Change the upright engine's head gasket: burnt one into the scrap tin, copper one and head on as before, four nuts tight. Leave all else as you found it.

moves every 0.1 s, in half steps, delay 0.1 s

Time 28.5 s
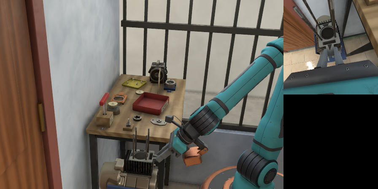C525 R517680494437576511517500599021

R498472502
hold
R500484502
hold
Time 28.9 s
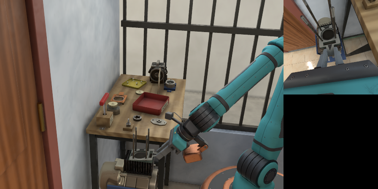C525 R517677494436576511517500599021

hold
hold
hold
R500492500499500504540
R500492500499500504540
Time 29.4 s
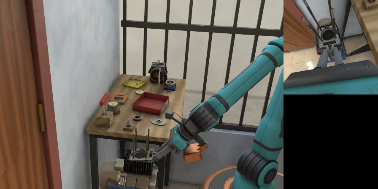C525 R517677494436576511517500599021

R502496502500500502540
R502498502500500500524
hold
hold
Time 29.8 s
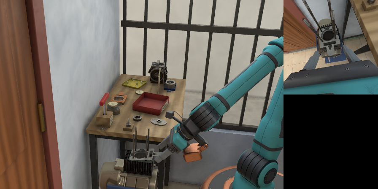C525 R517676494436576511517500599079

R490498502
R468500505
R447500509
R433500511
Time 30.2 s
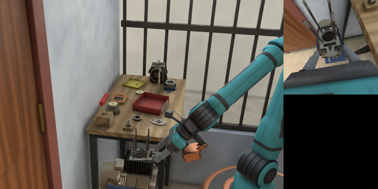C525 R515676494435576511517500599079

R433502511
R441504512
R453508510
R467510508
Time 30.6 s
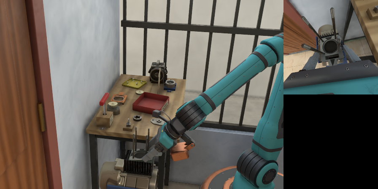C525 R503677496436576510517500599079

R479510506
hold
hold
R500500500500500502460
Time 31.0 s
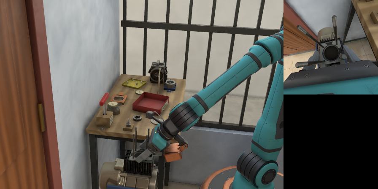C525 R500679497436576511517500599079

R500500500500500502460
R500500500500500500490
R500500500500500500490
R500498500500500500490
R500492500501500504500
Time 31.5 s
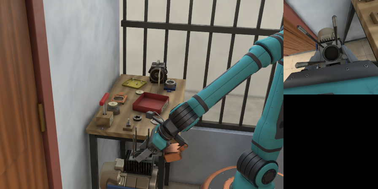C525 R499679497435576511517500599071

R500482500501500506500
R500474500502500510500
R500466500502500512500
R502462500502500512500
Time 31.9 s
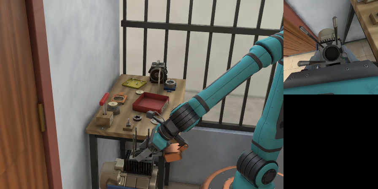C525 R499678497434574512517500599071

R502464500502500512500
R504464499
hold
hold
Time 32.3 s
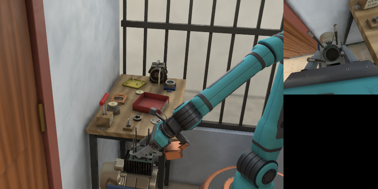C525 R499673497430570512517500599071

hold
hold
R502470502
R502448502
R504428501
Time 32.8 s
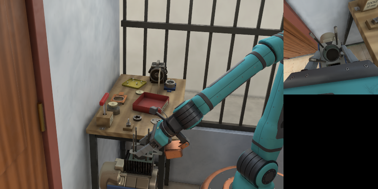C525 R499672497430570512517500599071

R502422502
R502422502
R502422502
R502422500
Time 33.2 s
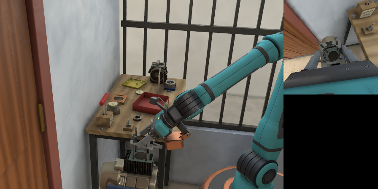C525 R499662497430570512517500599071

R502418500
R502398500
R503380508501502504500
R504386538500516500490
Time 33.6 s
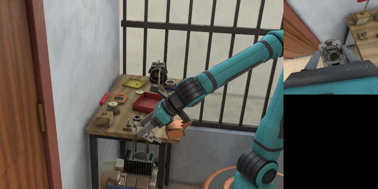C525 R500648497430570512517500599062

R508416570499530496460
R508452566499530496460
R506480540500518498469
hold
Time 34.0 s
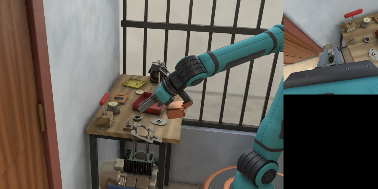C525 R500633506433571521530500595001

R503498501500502500500
hold
hold
R513514487496494489540
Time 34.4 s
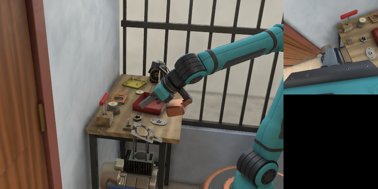C525 R501632506433571522531500595000

R522532472493488477540
R531546460491484465540
R534550454490484461540
R535550455489484461540
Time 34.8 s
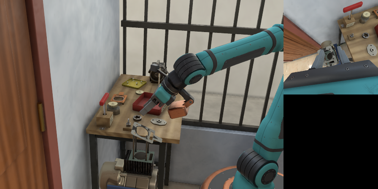C525 R504638502442580516525500597060

R534546456491484463523
R526532470494488475500
hold
hold
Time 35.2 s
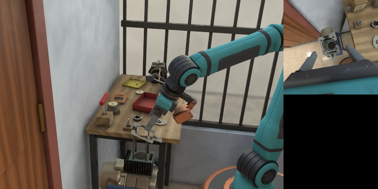C525 R508645496456590508518500598094

hold
hold
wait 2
R498508502504500497490
R494520503510500496500
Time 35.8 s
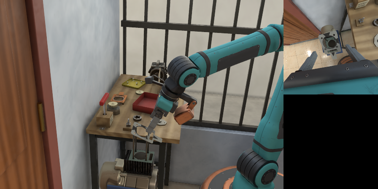C525 R509645495458590507517500599094

R490534504517500493500
R489540504521500492500
R489540504517500495500
R488534502511500496500
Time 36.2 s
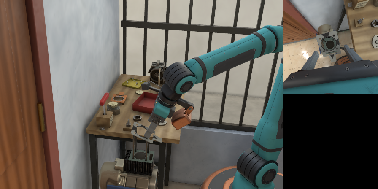C525 R507651496461591516517490598084

R492528501
R494522501504500499500
hold
hold
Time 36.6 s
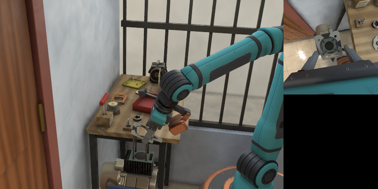C525 R505656496462591519516486598084

hold
hold
R500498502500500500460
R500498502500500500460
R500498502500500500460
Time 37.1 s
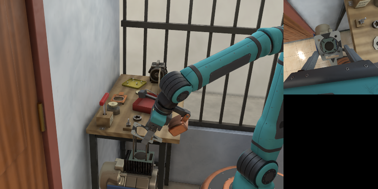C525 R505656496462591520516486598083

R502498500500500500490
R502498500493500497490
R502498500486500490490
R502498500477502484500
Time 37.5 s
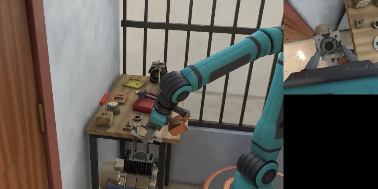C525 R505656496463591519516486598071

R502498500472502480500
R502494502474502480500
R502492502483502481500
R502488502491500483500
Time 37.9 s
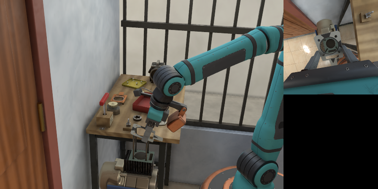C525 R505656496473596507517498599071

R502482502496500487500
R502478502498500488500
R502472502498500488500
R502472500498500488500
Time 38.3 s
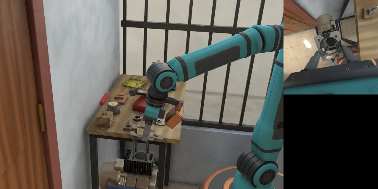C525 R505655496483598503517500599071

R502468500498500488500
R502470502498500490500
R502468502
hold
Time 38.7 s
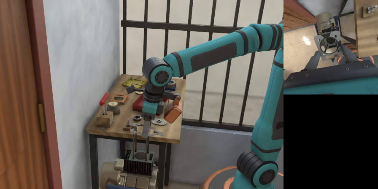C525 R506652496489599501517501599071

R502496500
R502506500
hold
hold
